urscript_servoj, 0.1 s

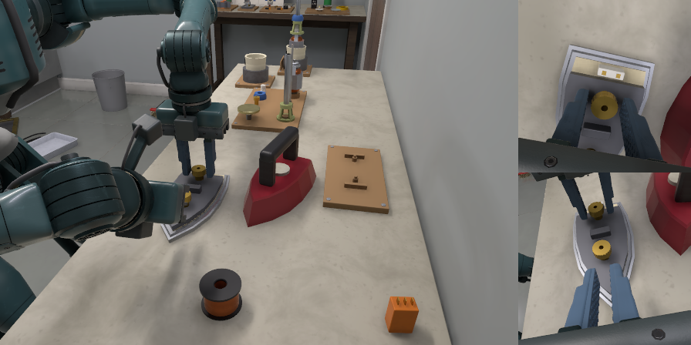R joints 50 57 -54 102 -63 65 -63, 445 -144 75, -1 82 -57, 100 2 0, 13. L joints 93 14 -98 92 -88 82 168, 441 2 44, 1 1 -100, 100 0 1, 34. Torso joints 266. Base. Camera 663 -575 401, -16 84 -51, 98 19 0
servoj([0.8737, 0.9934, -0.9340, 1.7770, -1.0959, 1.1260, -1.0977]) # right
rq_move(225) # right
servoj([1.6177, 0.2487, -1.7184, 1.6082, -1.5430, 1.4381, 2.9300]) # left
rq_move(176) # left
set_torso([0.266])
set_base([0.000, 0.000, 0.0000])

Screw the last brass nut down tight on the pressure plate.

servoj([1.6176, 0.2489, -1.7183, 1.6084, -1.5432, 1.4383, 2.9308]) # left
rq_move(255) # left
